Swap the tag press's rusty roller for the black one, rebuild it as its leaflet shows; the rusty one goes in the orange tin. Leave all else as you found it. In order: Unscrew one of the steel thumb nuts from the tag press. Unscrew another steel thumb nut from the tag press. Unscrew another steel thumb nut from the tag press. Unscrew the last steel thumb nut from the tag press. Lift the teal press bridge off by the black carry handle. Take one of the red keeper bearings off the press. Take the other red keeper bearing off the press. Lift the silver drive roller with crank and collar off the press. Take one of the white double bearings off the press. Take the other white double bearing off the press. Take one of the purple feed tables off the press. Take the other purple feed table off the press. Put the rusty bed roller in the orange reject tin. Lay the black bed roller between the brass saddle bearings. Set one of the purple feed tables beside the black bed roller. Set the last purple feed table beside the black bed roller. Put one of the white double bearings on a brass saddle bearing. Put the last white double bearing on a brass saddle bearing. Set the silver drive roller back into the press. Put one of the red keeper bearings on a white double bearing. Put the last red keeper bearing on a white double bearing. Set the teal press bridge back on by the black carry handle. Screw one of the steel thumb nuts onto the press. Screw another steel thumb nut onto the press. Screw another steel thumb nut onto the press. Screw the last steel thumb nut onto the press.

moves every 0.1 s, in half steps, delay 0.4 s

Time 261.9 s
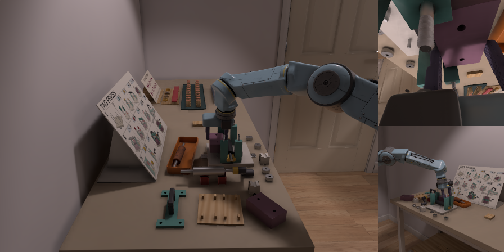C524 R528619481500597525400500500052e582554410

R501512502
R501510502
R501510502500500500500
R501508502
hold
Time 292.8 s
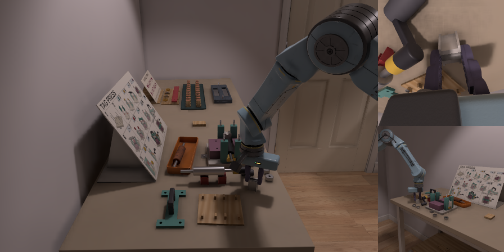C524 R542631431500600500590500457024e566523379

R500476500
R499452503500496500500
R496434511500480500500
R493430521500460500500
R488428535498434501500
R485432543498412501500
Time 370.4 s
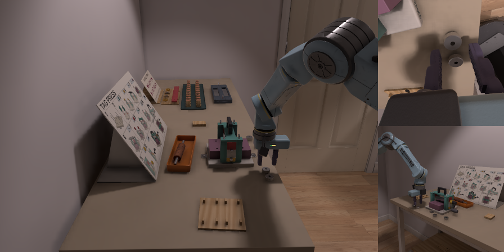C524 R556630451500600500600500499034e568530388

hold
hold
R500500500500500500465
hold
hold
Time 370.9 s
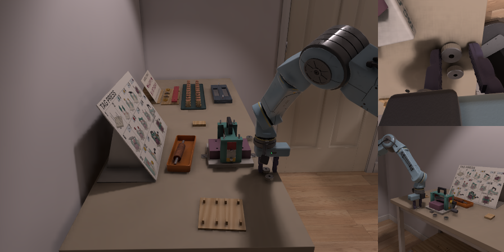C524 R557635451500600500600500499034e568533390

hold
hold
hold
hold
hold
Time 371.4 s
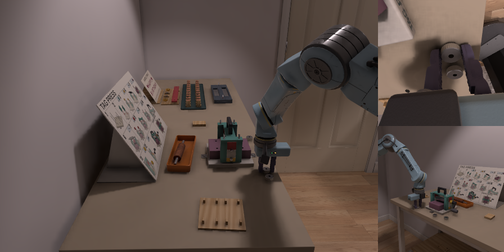C524 R557635451500600500600500499025e568533390

R500490500
R498478501500496500500
R494454505500472500500
R489438510500444500500
R486432511500418500500e530464501
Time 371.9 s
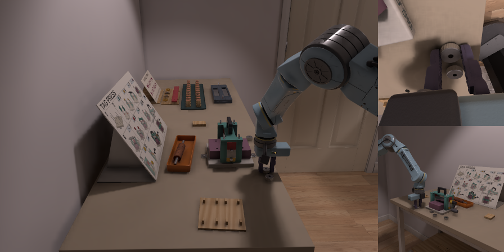C524 R557635451500600500600500499024e568533390

R482438513499400503500e532470507
R480446514499390503500
R479450517501388502500
R479456517501390502500
R479458517501388502500
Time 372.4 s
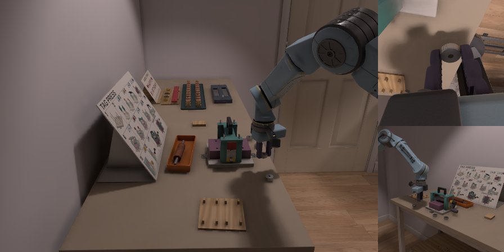C524 R555623452500600500593500537024e573525389

R481462516501388502500
R480466514501390502500
R480472514501390502500
R481476516499394503500
R483482515499396503500
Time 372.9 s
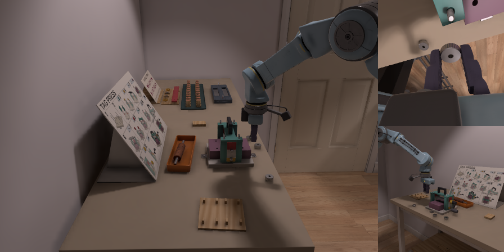C524 R549608457500600500504500600024e582521393

R483488515501396502500
R486504511501416502500e500520513
R488518508500442500500
R493518504500468500500
hold
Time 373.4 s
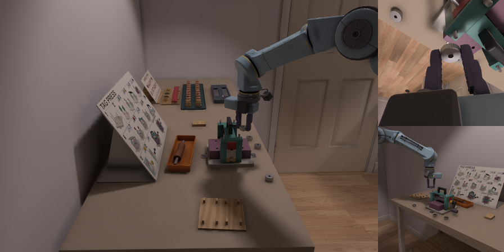C524 R544602461500600500423500564024e588523399

hold
hold
hold
R500502500
R500504500
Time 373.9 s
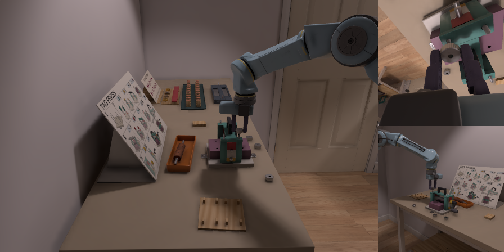C524 R541604463500600500402500521024e588527402

R500508500
R500510500
R500512500
R500512500
R500514500
R500510500
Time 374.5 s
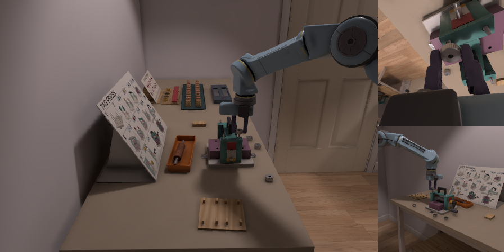C524 R541606463500600500402500521024e588528402

R500506500
hold
hold
R497502495500546500500
R494502492500590500500
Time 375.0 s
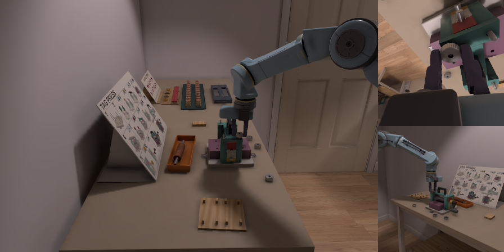C524 R542608463500600500402500521024e588529403

R492502493499608498500
R490504494499606498500
R489504496499610498500
R488504499499612498500
R487504502498612496500
R487504504498614496500
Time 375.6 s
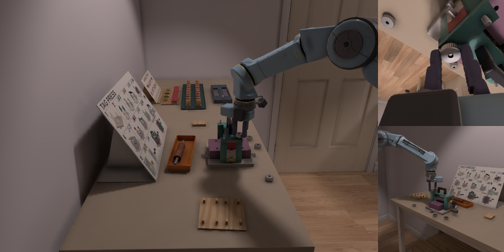C524 R541608461500600500420500560024e585528400

R488504508499614498500
R489504510499612498500
R493504512499612498500
R494504514499614498500e469530491
R496504515499612498500
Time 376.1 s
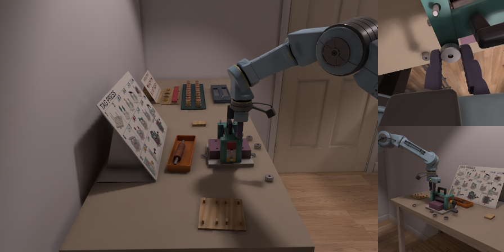C524 R538608460500600500512500599024e577529395

R501506515499612498500
R503506516499612498500
R505506515499614498500
R509506513499614498500
R512506512498612496500
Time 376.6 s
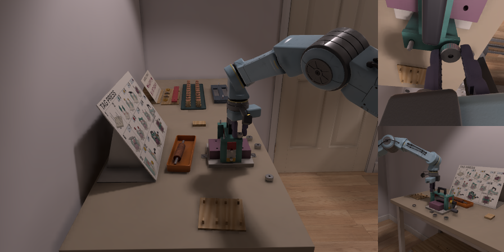C524 R536608462500600500596500527024e569535392

R514506511498612496500
R515506508498614496500
R516506506498612496500e480524490
R516506501498614496500
R515506499498614496500
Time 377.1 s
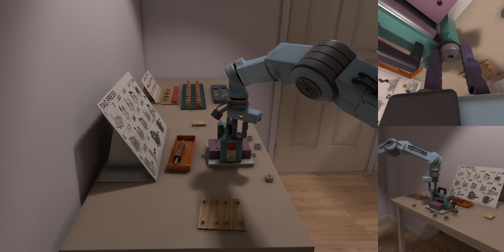C524 R536608465499600500571501429024e565540391

R515506495498614496500
R514506493498616496500
R511506495499582498500
R505506497499536498500
hold
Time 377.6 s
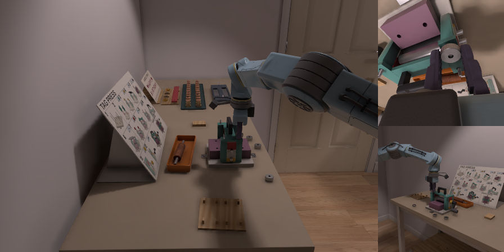C524 R539608466499600500482500402024e560545388

hold
R503506501499500498510
R503506501500492500505
R498504505500452500500
R493498508500408500500e516494519
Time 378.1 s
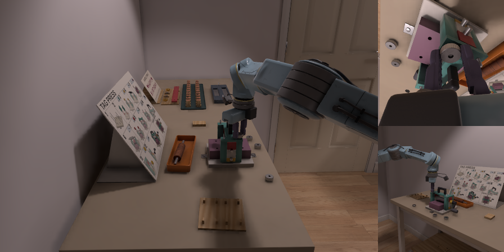C524 R541608465500600500423500436024e557548386

R491498509500390500500
R487500506501382502500
R485498501499384503500
R486500498498386501500
R488500495501388502500
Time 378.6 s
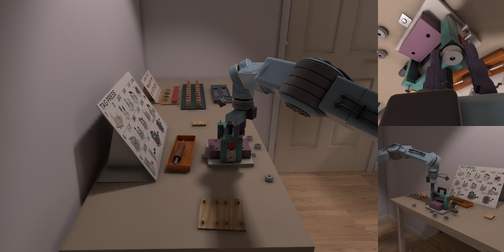C524 R540609466500600500449500414029e559547388

R489500492501390502500
R490498489501386502500
R493500490500388500500
R496498487500386500500e511480499
R497498486501390502500e510478497
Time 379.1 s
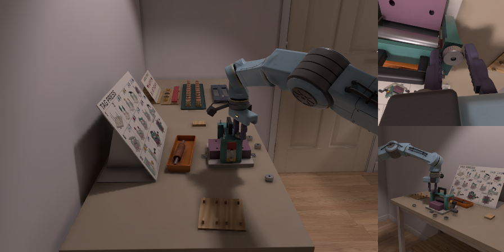C524 R537609467500600500543500410029e564543391

R500500487501388502500
R505500487501388502500
R507500488501386502500
R508498489500390500500
R512498492500388500500
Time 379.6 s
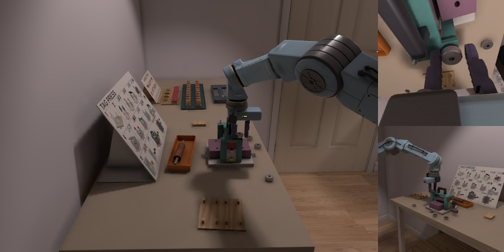C524 R535609463500600500600500506029e568537392

R513500494501386502500
R514498497501386502500
R513500500501388502500
R512500503501390502500
R512500507501392502500
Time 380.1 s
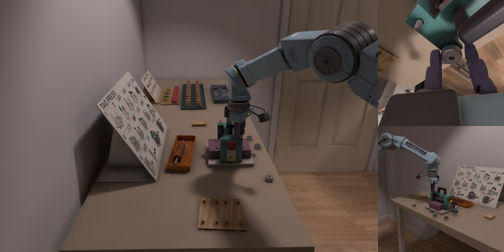C524 R537609460500600500544500590029e575530394

R511500508501392502500e524500517
R507500510499394503500
R505498511498396501470
R503500510500426500500
hold
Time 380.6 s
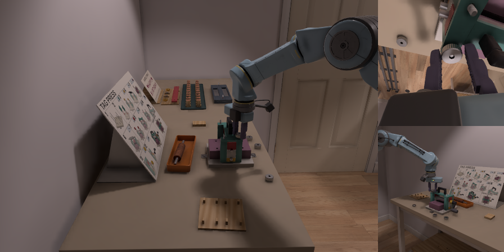C524 R541609460500600500442500582029e584527399

R496502497500526500500
R496502491500576500500
R493502490499602498500
R491502491499608498500
R488502495499610498500
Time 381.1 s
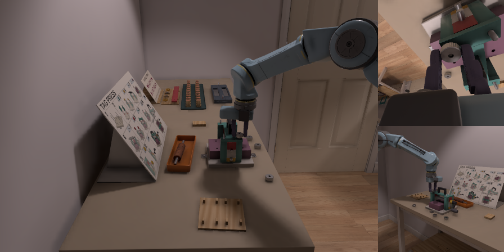C524 R542609463500600500402500522025e588529403

R488502497499612498500
R487502500499614498500
R486502503499612498500
R487502506499614498500e461520484
R488504508499616498500
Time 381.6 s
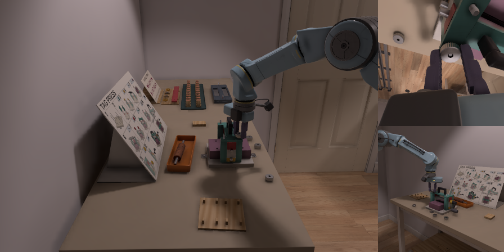C524 R540609461500600500454500589024e583528399

R490504512499614498500
R492504515499612498500
R494504516499612498500
R499504516499612498500
R502504517499614498500
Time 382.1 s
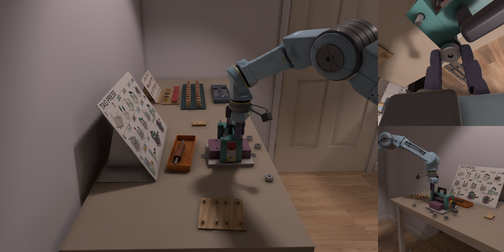C524 R537609460500600500556500583024e574530393

R504504518501616497500
R508504516501612497500
R511504514501612497500
R512504512498614496500
R516504510498616496500e479528494
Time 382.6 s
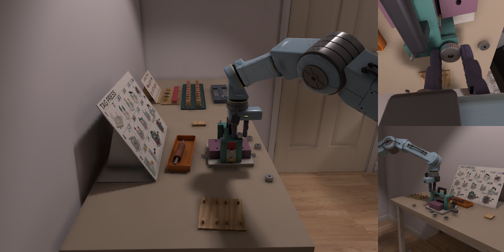C524 R535609463500600500600500503024e568537392

R517504507498614496500
R517504503498616496500
R518504500498614496500
R516506497498614496500
R515506495498614496500
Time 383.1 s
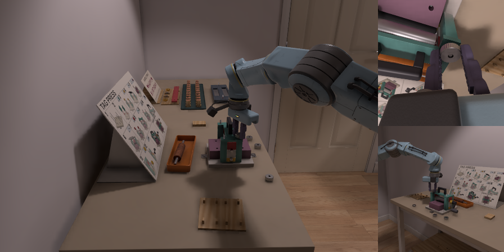C524 R537609465499600500551500414024e563542390

R513506494498596496500
R507504496499550498500
R505504497499518498500
hold
hold
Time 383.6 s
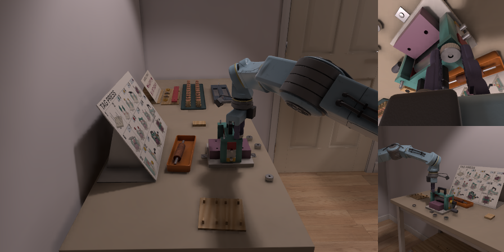C524 R540609466499600500439500421024e558547387

R500500500500500500500
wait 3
R500500500500500500510
R502502499500500500505
R504504500
hold
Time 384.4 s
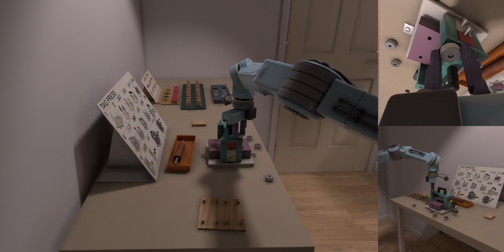C524 R541609465500600500423500436024e557548386

R498502501499488498500
R495500504500448500500
R494500510501408502500
R491498509501388502500
R487498504500382500500
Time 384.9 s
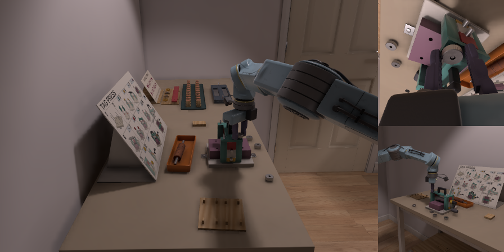C524 R541609465500600500424500436029e557548386

R487500500500386500500
R486500498499386503500
R488500495499388503500
R489498492500388500500e510486502
R490498489500386500500e509486500
